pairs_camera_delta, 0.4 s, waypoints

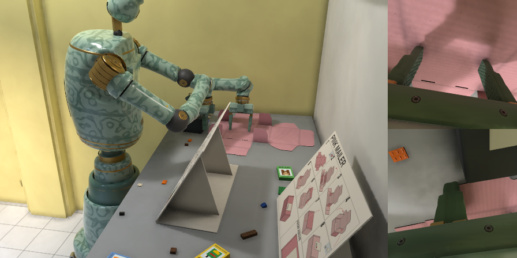R 52 -7 1667, 2 92 40, 27 -39 88, 0. L 222 -3 1724, -9 100 3, 96 9 -25, 81. Base. Camera 1495, -1 -92 -39

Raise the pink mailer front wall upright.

R: position x=+31 y=-14 z=-16 rotation rx=+0.2 ry=-0.5 rz=+0.9 grip=+1 | L: position x=+0 y=+12 z=+5 rotation rx=-0.1 ry=+0.3 rz=-0.9 grip=-1 | base forward=+0 left=+0 turn_left=+0.0
